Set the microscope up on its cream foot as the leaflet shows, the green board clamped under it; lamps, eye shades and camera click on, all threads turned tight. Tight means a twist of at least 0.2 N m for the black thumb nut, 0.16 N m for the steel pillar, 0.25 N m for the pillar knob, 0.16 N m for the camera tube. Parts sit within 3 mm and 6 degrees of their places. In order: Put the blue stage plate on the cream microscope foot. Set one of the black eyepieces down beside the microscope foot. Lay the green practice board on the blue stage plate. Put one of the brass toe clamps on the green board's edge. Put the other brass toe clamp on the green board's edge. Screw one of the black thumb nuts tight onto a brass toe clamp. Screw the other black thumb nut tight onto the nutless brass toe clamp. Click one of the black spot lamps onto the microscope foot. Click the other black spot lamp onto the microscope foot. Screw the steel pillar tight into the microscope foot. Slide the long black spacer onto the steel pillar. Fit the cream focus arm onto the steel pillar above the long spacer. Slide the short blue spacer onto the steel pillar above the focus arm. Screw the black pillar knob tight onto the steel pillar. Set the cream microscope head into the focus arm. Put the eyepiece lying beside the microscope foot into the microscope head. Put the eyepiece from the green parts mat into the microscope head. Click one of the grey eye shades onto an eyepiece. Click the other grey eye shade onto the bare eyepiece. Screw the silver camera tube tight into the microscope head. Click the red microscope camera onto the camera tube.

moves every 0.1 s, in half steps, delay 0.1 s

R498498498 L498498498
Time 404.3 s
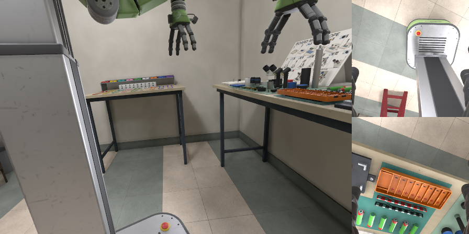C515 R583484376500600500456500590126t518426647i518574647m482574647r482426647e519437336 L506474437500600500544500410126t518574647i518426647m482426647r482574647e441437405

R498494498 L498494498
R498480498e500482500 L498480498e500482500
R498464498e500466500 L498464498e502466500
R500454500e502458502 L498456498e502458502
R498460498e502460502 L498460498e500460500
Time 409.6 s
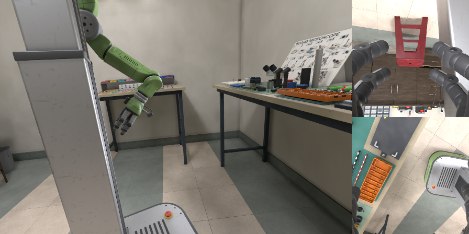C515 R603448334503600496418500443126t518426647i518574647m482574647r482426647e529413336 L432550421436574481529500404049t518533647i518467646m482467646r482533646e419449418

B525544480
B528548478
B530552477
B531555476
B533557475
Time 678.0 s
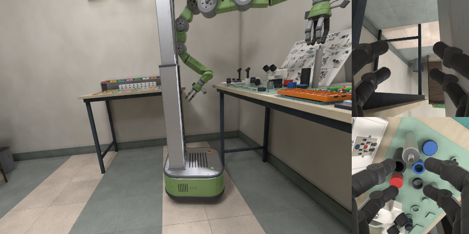C515 R660476449500600500417500444031t518476647i518524647m482524646r482476646e588416477 L521551600434574515479500402050t518533647i518467647m482467647r482533647e510450605

R498540500
R498528500
hold
hold
hold
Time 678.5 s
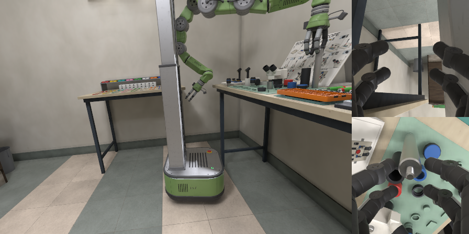C515 R660485449500600500417500444032t518476647i518524647m482524646r482476646e588420477 L521551600434574515479500402050t518533647i518467647m482467647r482533647e510449605

hold
R498500500t500504500i500497500m500497500r500503500
Rt500506500i500495500m500495500r500504500
Rt500506500r500504500
Rt500506500i500495500m500495500r500504500
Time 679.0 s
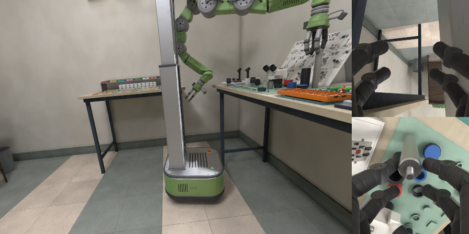C515 R660486449500600500417500444025t518480647i518521647m482521646r482479646e588420477 L521551600434574515479500402050t518533647i518467647m482467647r482533647e510450605

Rt500501499i500495500m500495500r500504500
Ri500499500m500495500r500504500
Rt500500499i500500499m500495500r500504500
Rm500495500r500504500
Rm500495500r500504500
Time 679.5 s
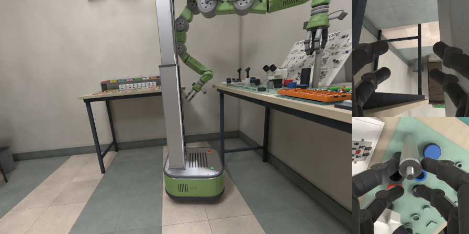C515 R660486449500600500417500444023t518481647i518520647m482514647r482484646e587420477 L521551600434574515479500402050t518533647i518467647m482467647r482533647e510450605

Rm500495500r500504500
Rm500495500r500504500
Rm500495500r500504500
Rm500495500r500505500
Rr500505500
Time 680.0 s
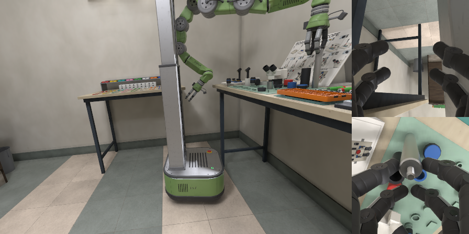C515 R660486449500600500417500444023t518481647i518520646m482507647r482490646e587420477 L521551600434574515479500402050t518533647i518467647m482467647r482533647e510449605

Rr500505500
Rt500506498i500492498m500491496r500508496
Rt500517493i500476490m500476486r500522487
Rt500526487i500464480m500464474r500534476
R498492502t500528485i500462477m500462471r500536473
R498478502i500462478r500536474
R498464500m500463472
